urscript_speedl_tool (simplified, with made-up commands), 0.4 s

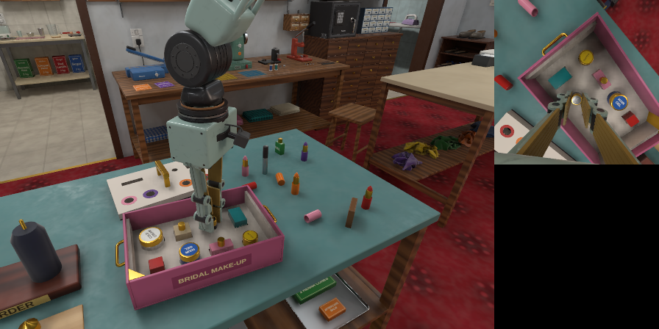R -82 426 499, -1 100 0, -40 -1 -92, 25. Camera 478, 0 50 86, 100 0 0

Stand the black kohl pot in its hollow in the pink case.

speedl(in_tool([0.000, 0.000, 0.000, 0.00, 0.00, 0.00]), a=5)
rq_move(198)
